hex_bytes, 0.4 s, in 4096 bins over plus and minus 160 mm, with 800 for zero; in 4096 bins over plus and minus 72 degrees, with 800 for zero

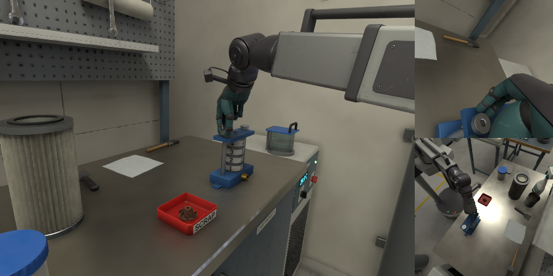R 55 156 654, 1 100 -2, -18 2 98, 34, tips 15 23 122, 24 72 123, 6 72 123, -8 30 73, -17 31 64. Base. Camera 319, 1 26 96, 100 -4 0

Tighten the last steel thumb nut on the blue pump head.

7F67FA7F88007FA2C2B457F28357FF8007D88008007CE8017FA8018107F4810828800800800
